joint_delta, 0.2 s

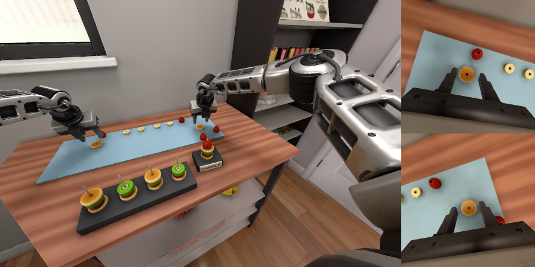R joints 106 29 -122 68 -84 55 43, 645 -229 58, 42 -3 -91, -6 -100 1, 50. L joints 101 24 -118 53 -81 57 34, 678 231 58, 42 3 -91, 7 -100 0, 50. Torso joints 319. Base. Camera 121 -31 388, 75 -28 -59, -35 -94 0

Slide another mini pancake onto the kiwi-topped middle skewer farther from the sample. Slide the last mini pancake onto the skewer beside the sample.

R482496495495489483510500 L482496497494494484504500 B500500500
